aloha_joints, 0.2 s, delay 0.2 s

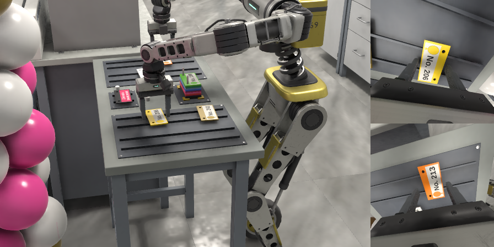R joints 102 74 -110 115 -91 80 -49, 376 -332 54, 0 0 -100, -100 1 0, 67. L joints 97 37 -113 91 -84 71 -35, 483 182 21, 0 0 -100, 100 5 0, 67. Torso joints 399. Base. Camera 678 1692 765, -17 -87 -46, -98 20 -1
[1.695, 0.638, -1.977, 1.582, -1.472, 1.241, -0.613, 0.61, 1.773, 1.294, -1.928, 2.015, -1.588, 1.401, -0.847, 0.61, 0.399, 0.000, 0.000, 0.000]

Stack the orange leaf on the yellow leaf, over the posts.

[1.696, 0.638, -1.977, 1.586, -1.473, 1.242, -0.609, 0.44, 1.773, 1.294, -1.928, 2.015, -1.588, 1.401, -0.847, 0.61, 0.398, 0.000, 0.000, 0.000]
